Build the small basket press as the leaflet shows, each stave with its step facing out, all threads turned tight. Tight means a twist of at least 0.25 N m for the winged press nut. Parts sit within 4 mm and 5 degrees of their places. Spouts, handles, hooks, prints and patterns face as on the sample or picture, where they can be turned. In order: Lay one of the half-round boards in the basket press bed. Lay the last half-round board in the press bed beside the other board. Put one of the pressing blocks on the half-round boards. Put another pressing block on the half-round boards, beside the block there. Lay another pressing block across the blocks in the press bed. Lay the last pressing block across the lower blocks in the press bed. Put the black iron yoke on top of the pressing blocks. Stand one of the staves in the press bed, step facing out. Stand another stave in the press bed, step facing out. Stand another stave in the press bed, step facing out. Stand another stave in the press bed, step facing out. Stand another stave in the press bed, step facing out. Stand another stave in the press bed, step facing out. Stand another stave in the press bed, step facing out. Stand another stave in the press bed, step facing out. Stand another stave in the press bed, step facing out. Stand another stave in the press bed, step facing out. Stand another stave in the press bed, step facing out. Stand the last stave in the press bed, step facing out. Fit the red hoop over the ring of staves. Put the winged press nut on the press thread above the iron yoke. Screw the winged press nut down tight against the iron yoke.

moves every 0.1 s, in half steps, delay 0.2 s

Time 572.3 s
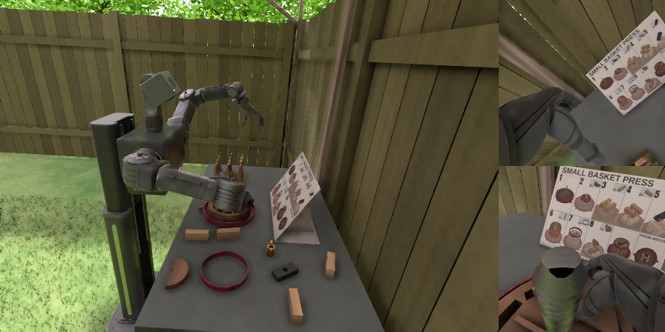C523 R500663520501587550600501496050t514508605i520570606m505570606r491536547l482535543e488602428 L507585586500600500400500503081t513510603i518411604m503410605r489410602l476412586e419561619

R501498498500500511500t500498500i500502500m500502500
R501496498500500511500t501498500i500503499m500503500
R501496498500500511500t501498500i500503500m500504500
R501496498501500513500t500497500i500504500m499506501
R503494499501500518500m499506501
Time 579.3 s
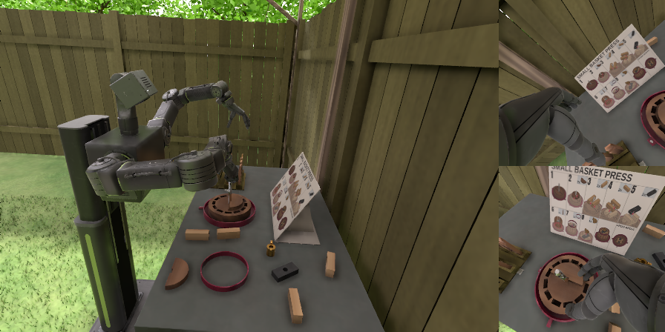C523 R480622504460576551588548497048t513509604i520570605m505571605r492534555l482533550e468572407 L489583571500600500400500502081t513510603i518411604m503410605r489410602l476412586e400559603

R497436497e500444500 L497434497e501440496
R499438497e499446502 L496438499e501442496
R498448499e501450503 L496446499e503448499
R498450499e501452503 L498448499e503450499
R498452499e502454501 L499452497e502452501
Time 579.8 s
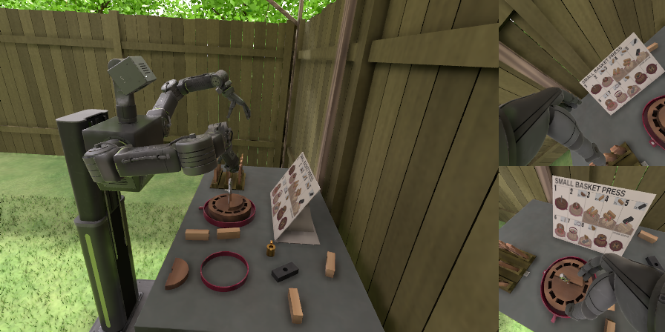C523 R480609504460576551588548497048t513509604i520570605m505571605r492534555l482533550e468560407 L489570571500600500400500502081t513510603i518411604m503410605r489410602l476412586e400547602

R499450497e500452500 L497450497e503450499
R497452497e500452500 L497452497e502452501
R497452497e500452500 L497450497e502450501
R496448499e502450501 L496448499e502448501
R498446499e501448503 L496446499e501446498
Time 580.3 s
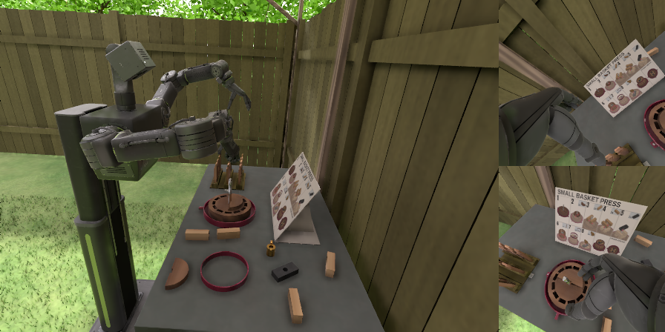C523 R480598504460576551588548497048t513509604i520570605m505571605r492534555l482533550e468549407 L489559571500600500400500502081t513510603i518411604m503410605r489410602l476412586e400536602

R498448499e501450503 L496448499e501448498
R497450497e500452500 L497448497e503448499
R497448497e500452500 L497448497e503448499
R497450497e500452500 L497450497e502450501
R497458497e502456501 L497458497e501454503
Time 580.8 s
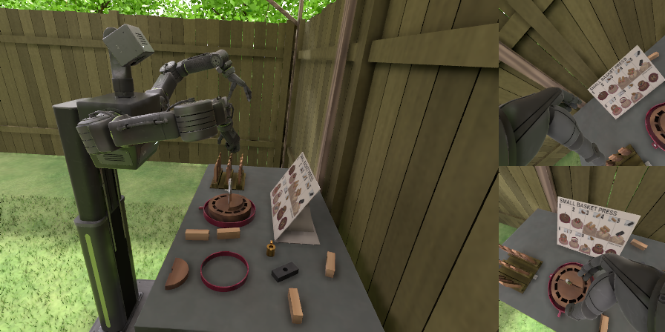C523 R480587505460576551588548497048t513509604i520570605m505571605r492534555l482533550e468538407 L489548571500600500400500502081t513510603i518411604m503410605r489410602l476412586e400525602

R499470497e502464501 L496468499e503464503
R498484499
hold
hold
R497496497
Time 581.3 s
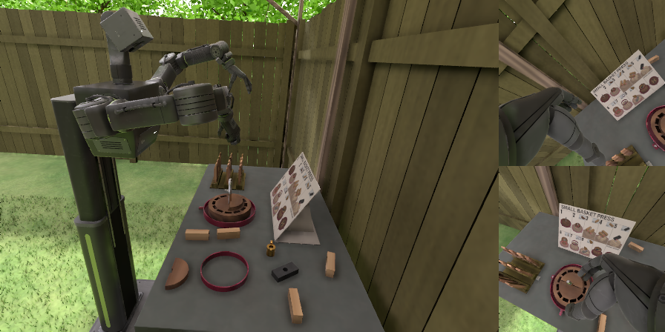C523 R480579504460576551588548497048t513509604i520570605m505571605r492534555l482533550e468529407 L489540571500600500400500502081t513510603i518411604m503410605r489410602l476412586e400516603

L497496497
hold
R497498497t500498500i500502500m500501500
R496506490499490497500t500492500i500508500m500507500
R492518482497478497500t500487500i500513500m500512500
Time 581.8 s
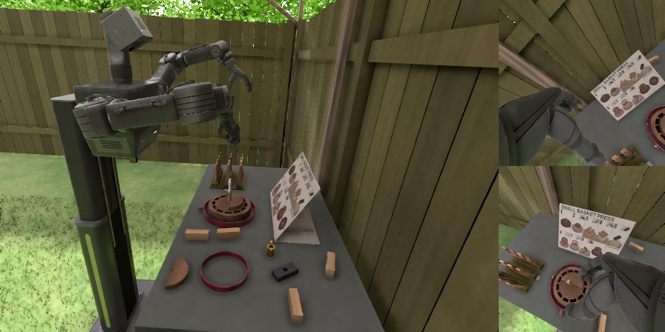C523 R480579504460576551588548497048t513509604i520570605m505571605r492534555l482533550e468529407 L489540571500600500400500502081t513510603i518411604m503410605r489410602l476412586e400516603

R486534464496458494500t500489500
R481550451493442491500i500506500
R476564436493426486500
R472572431493416484500e489548452
R469574427496412483500e484546448
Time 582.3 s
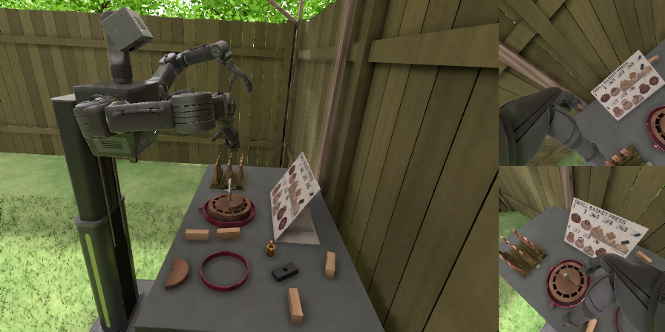C523 R477586498452580536587544520074t513496604i520583605m506582605r492534555l482533550e468533403 L489540571500600500400500502081t513510603i518411604m503410605r489410602l476412586e400516603

R467576426497410481500
R465576426499410480500
R466578424501410481500
R466578424503410482500
R464578423506410481500e474542462
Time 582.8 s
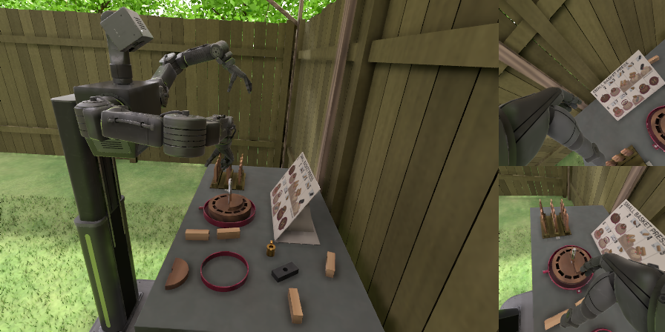C523 R471603481451587499561535571074t513496604i520583605m506582605r492534555l482533550e464544392 L489540571500600500400500502081t513510603i518411604m503410605r489410602l476412586e400516603

R464578423507412481500
R464578423511412483500
R465578421512412486500
R463578421514412486500
R464578419515412489500e467534470
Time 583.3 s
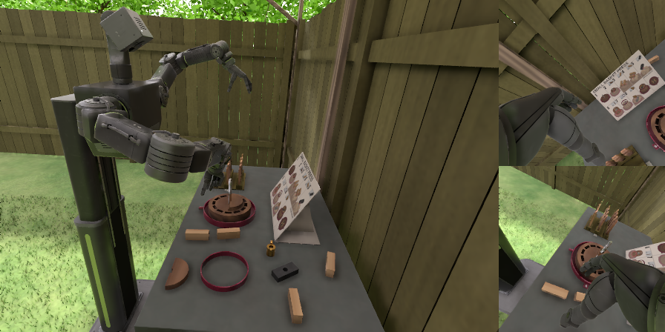C523 R464621463473594478506525597074t513496604i520583605m506582605r492534555l482533550e458554382 L489540571500600500400500502081t513510603i518411604m503410605r489410602l476412586e400516603

R465578419516412491500e469532475
R466578418516412491500e472526478
R465578419517412494500
R466578418519412497500
R466578418519412501500
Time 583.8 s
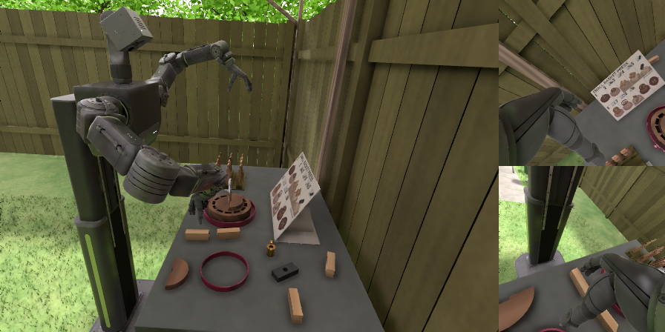C523 R457639445495598479445515582074t513496604i520583605m506582605r492534555l482533550e450562375 L489540571500600500400500502081t513510603i518411604m503410605r489410602l476412586e400516603

R468578418518414503500
R469578421517416505500
R471572426515422506500
R476562436512432507500e503518510
R483546452509448506500
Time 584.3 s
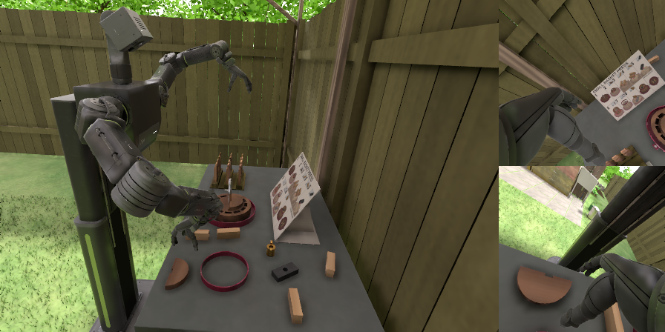C523 R451657427503600494406505533074t513496604i520583605m506582605r492534555l482533550e445569372 L489540571500600500400500502081t513510603i518411604m503410605r489410602l476412586e400516603

R489530468505466504500
R492514482504482501500
hold
hold
hold
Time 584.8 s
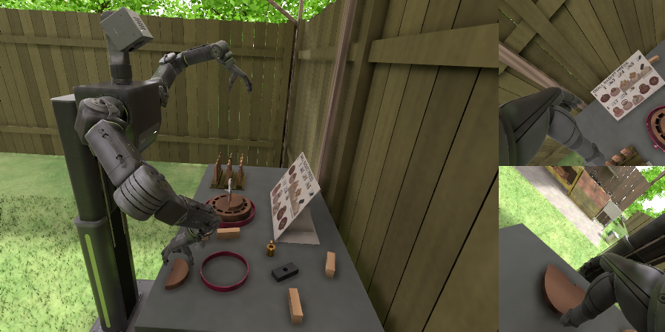C523 R448665419500600500400500502074t513496604i520583605m506582605r492534555l482533550e445573374 L489540571500600500400500502081t513510603i518411604m503410605r489410602l476412586e400516603

hold
hold
R500500500
R499502502
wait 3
R499512497500498500500t500503500i500497500m500498500
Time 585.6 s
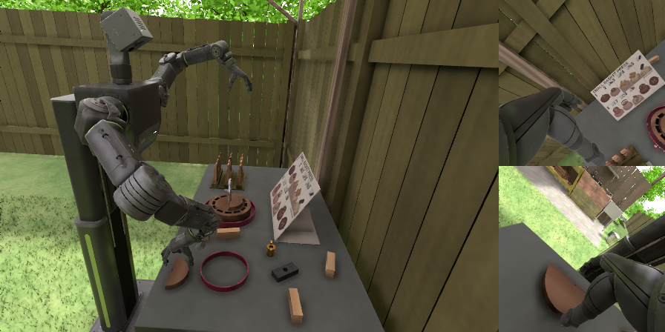C523 R448665419500600500400500502074t513496604i520583605m506582605r492534555l482533550e445573374 L489540571500600500400500502081t513510603i518411604m503410605r489410602l476412586e400516603

R498526495t500506500i500494500m500495500
R498540495
R497544497498500499500i500498500m500498500
R499540497t500508501i500496501m500496500r500500499l500500499
R498532499t500505500i500495500m500495500r500500501l500500501
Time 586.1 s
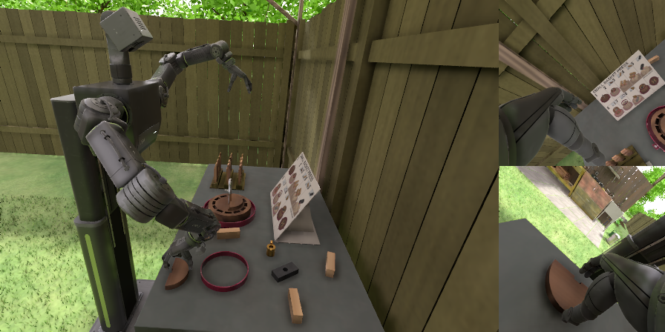C523 R448671419500600500400500501064t513501604i520577605m505578605r492534555l482533550e445575375 L489540571500600500400500502081t513510603i518411604m503410605r489410602l476412586e400516603

Rt500505500m500495500
Rt500498500i500502500m500495500r500500501l500500501
R498502499t500503500i500501500m500499500
Rt500508500i500498500m500498500r500500498l501500498
Rt500510500i500495500m500497500
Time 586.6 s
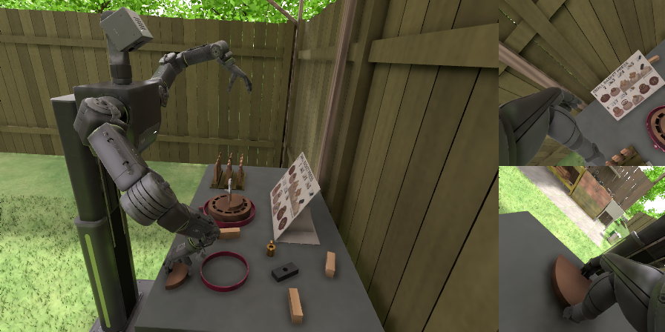C523 R448676419500600499400500501058t513503605i520576605m506574605r492534556l482533550e446579378 L489540571500600500400500502081t513510603i518411604m503410605r489410602l476412586e400516603

Rt500509500i500494500m500496500r500500497
Rt501509499i500493500m499495499l501500498
R498496499i499492500r500500498
R498486499r500500498l501500498
R498470499t501509500m500498500r500500498l500500498
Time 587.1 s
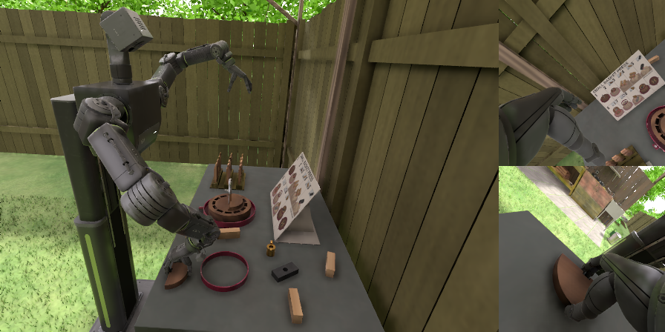C523 R448676419500600499400500501053t512507604i520575605m506570605r492534553l483533548e446579378 L489540571500600500400500502081t513510603i518411604m503410605r489410602l476412586e400516603

R498452499
R499440497t501510500r500500498l500500498e498462478
R498444499
R498458499
R498478499r500500498l500501499
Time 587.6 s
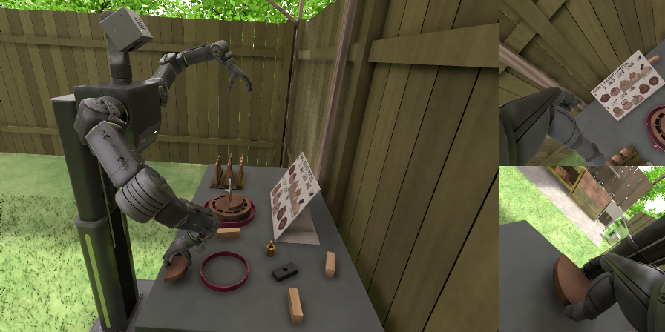C523 R448667419500600499400500501053t512506604i519575605m505570605r492534551l483533545e445575375 L489540571500600500400500502081t513510603i518411604m503410605r489410602l476412586e400516603

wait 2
R498498499
Rr499501499l500501499
hold
B496504496
B489512490
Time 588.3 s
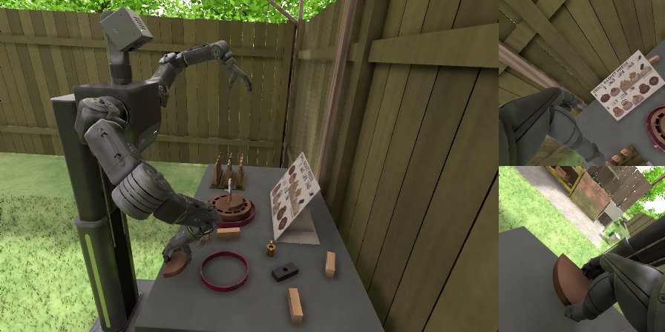C523 R448663419500600499400500501053t512506604i519575605m505570605r492534548l482534544e445571373 L489540571500600500400500502081t513510603i518411604m503410605r489410602l476412586e400516603

Ri500493500r500501499l500501500 B482520483
B475528476
B469535471
B464541466
B461545462
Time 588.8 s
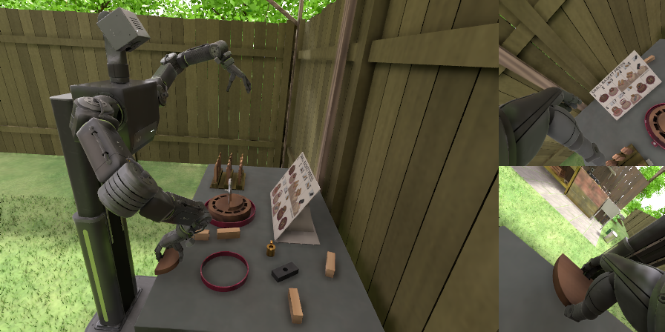C523 R438664423500600500400500506053t512506604i520575605m506570605r491535547l482535543e432571378 L487540572500600500400500507081t513510603i518411604m503410605r489410602l476412586e399517610

B458548459
B457549458
B457549458
B459548459
B461545462
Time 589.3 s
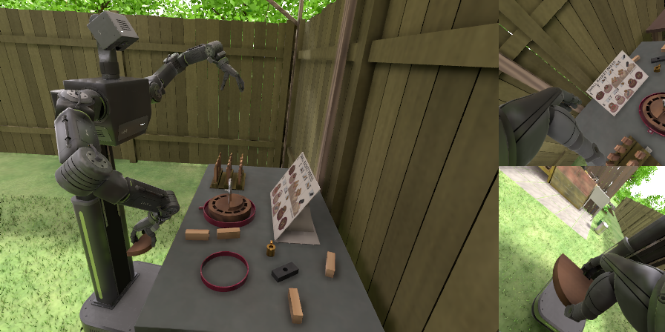C523 R409663442500600500402500520053t512506604i520575605m506570605r491535547l482535543e397571397 L479540583500600500402500522081t513510603i518411604m503410605r489410602l476412586e397516632

B464541466
B469535470
B475528475
B482521482
B489513489
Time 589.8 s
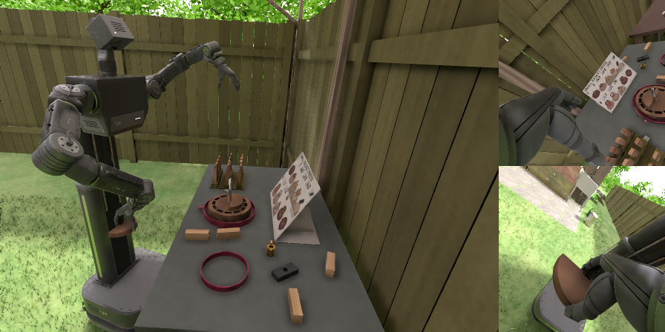C523 R384663463500600499406500534053t512507604i520575605m506570605r491535547l482535543e367572421 L473540594500600500406500535081t513510603i518411604m503410605r489410602l476412586e399516652

hold
hold
hold
hold
hold
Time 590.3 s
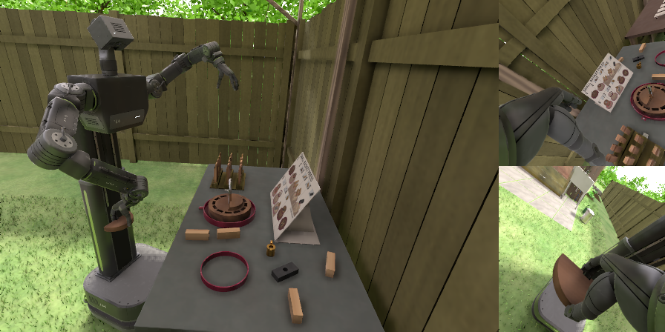C523 R378663469500600499407500537053t512507604i520575605m506570605r491535547l482535543e359571427 L472540596500600500408500538081t513510603i518411604m503410605r489410602l476412586e401516657

R498496506500502500500
R510492508500510500500
R525488514500522500500
R546478525500542500500
R562468538500558500500
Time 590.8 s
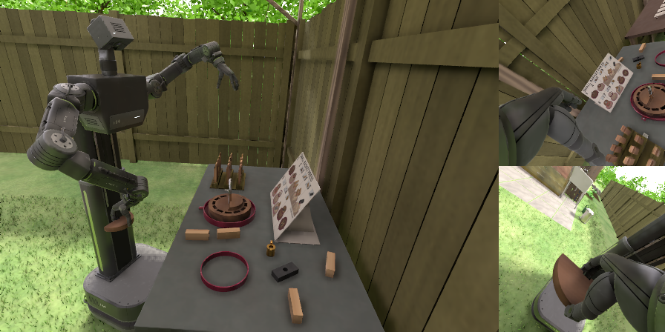C523 R379663469500600500408500539053t512507604i520575605m506570605r491535547l482535543e359571427 L472540596500600500408500538081t513510603i518411604m503410605r489410602l476412586e401516658

R578460548501572498500
R588456555501580498500e514492503
R594454557501586498500e516492504
R595452558501588498500e517492505
R595452558501588498500e517492505
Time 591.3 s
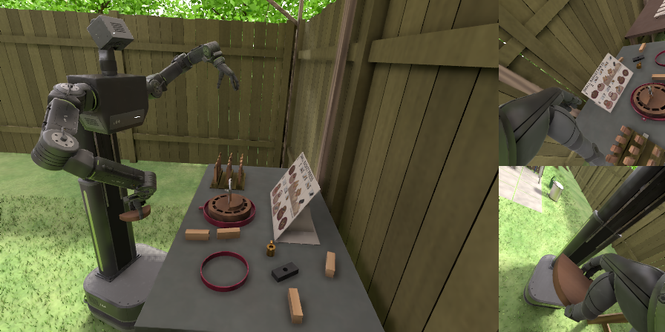C523 R393656478500600499434500575053t512507604i520575605m506570605r491535547l482535543e361571428 L472540595500600500408500538081t513510603i518411604m503410605r489410602l476412586e401516658

R595452558501588498500e522486504
R593452559501588498500e527482507
R595450559501588498500e537474510
R595450559501588498500
R595452559501588498500
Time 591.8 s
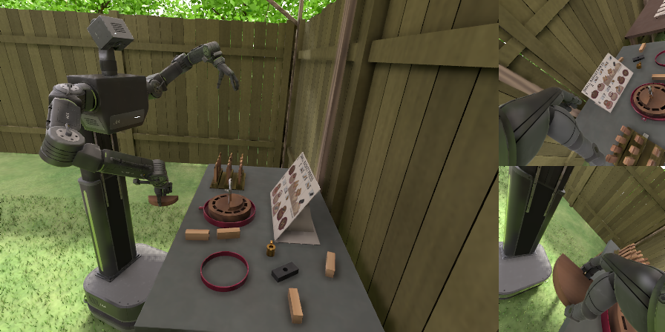C523 R415646490499600498495502600053t512507604i520575605m506570605r491535547l482535543e366568429 L472540595500600500408500538081t513510603i518411604m503410605r489410602l476412586e401516658

R594452561501588496500
R592452561501588496500
R594450561501586496500
R595448559501588496500
R597450558500590496500
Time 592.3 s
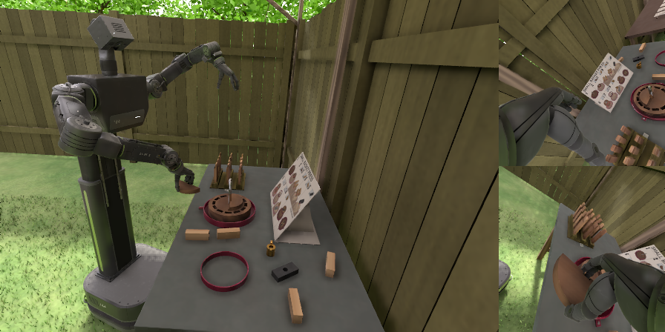C523 R436636503498600498558503581053t512507604i520575605m506570605r491535547l482535543e378562435 L472540596500600500408500538081t513510603i518411604m503410605r489410602l476412586e401516658

R597454558500590496500
R595466558500588496500
R588488555499582497500e570524610
R565532541499562497500e549532597
R538572524499538497500e524544574
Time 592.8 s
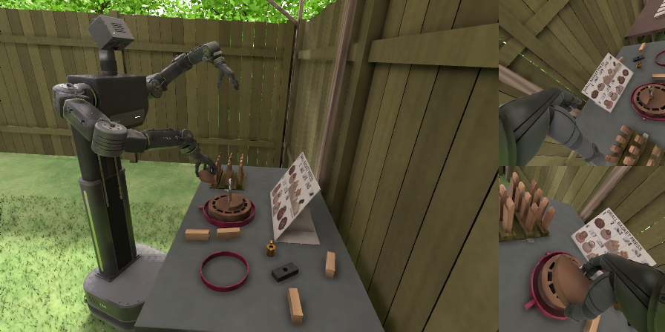C523 R458626517498600499596502527053t512507604i520575605m506570605r491535547l482535543e392568450 L472540596500600500408500538081t513510603i518411604m503410605r489410602l476412586e400516658

R513600510e503556551
R502608501499506497500e493558540
R497606497e490554537
R496596499e490548535
R496574499499500497500e493538529
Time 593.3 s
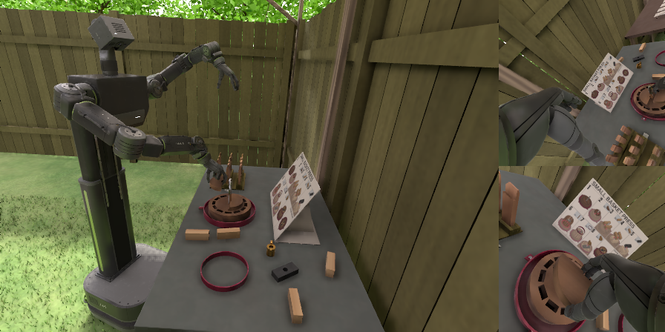C523 R467641523498600500600502498053t512507604i520575605m506570605r491535547l482535543e397577466 L472540596500600500408500538081t513510603i518411604m503410605r489410602l476412586e400516658

R497550501e494526521
R496526499e497512512
hold
hold
hold
